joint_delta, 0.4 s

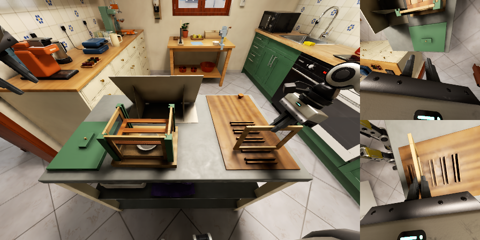R joints 73 86 -76 104 107 -81 -70, 377 -379 171, 3 34 -94, 100 -8 0, 7. L joints 116 71 -83 116 -88 104 -72, 407 331 368, 36 11 -93, -85 45 -27, 28. Torso joints 471. Base. Head -5 46. Camera 121 -8 505, 70 -7 -71, -9 -100 0

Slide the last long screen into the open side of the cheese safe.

R555450522524486465593493 L497502498503498497500500 T502 E501500
